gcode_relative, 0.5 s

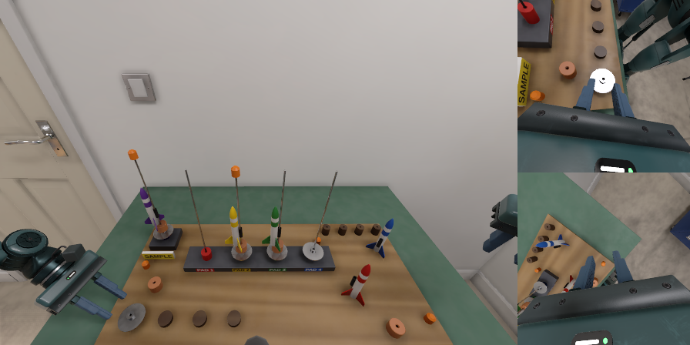R 349 -466 231, 20 -16 -97, -64 -76 0, 33. L 333 323 70, -18 -68 -71, -97 26 0, 31. Base. Head 0 35. Camera 117 -1 577, 82 -1 -57, -1 -100 0

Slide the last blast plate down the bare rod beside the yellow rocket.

T2 G91 G1 X-6.6 Y-24.1 Z-24.6
